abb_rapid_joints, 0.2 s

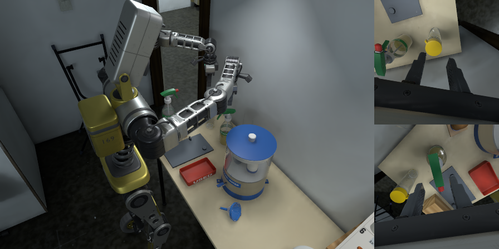R joints 94 -8 -93 38 94 -90 71, 560 29 309, 2 -1 -100, -43 -90 0, 45. L joints 106 31 -111 72 -73 82 10, 547 198 323, 1 -1 -100, 46 89 0, 38. Torso joints 483. Base. Camera -145 -829 1151, 35 65 -68, 87 -48 -1
T_ROB_R: MoveAbsJ [93.5,-8.0,-93.2,37.7,94.1,-90.2,71.3], vmax, fine, tool0;
T_ROB_R: g_MoveTo 45.1;
T_ROB_L: MoveAbsJ [105.8,30.9,-110.6,72.0,-73.2,82.3,10.0], vmax, fine, tool0;
T_ROB_L: g_MoveTo 37.9;
Set_torso [482.8];
Set_base [0.0,0.0,0.0];

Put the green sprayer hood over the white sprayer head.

Stop;
